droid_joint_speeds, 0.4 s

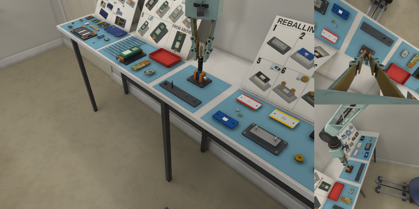R joints -10 65 62 0 53 168, 1022 181 132, 0 0 -100, -38 92 0, 27. Torso joints 280. Base. Camera 338 -377 640, 46 59 -66, 75 -66 -6

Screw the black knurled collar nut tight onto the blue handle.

[0.00, 0.01, -0.01, -0.01, 0.00, -1.52, 0.85, 0.000, 0.000, 0.000, 0.000]
